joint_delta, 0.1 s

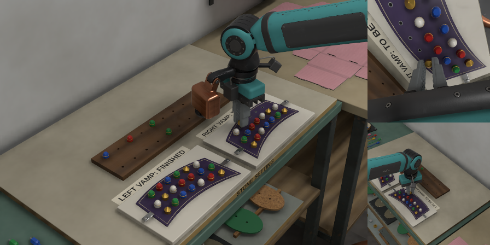R joints -30 -9 120 0 70 -65, 479 238 858, 0 0 -100, -100 -8 0, 13. Camera -405 901 1648, 70 -40 -59, -51 -86 -3

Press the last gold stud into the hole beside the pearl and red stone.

R500502508500489500487
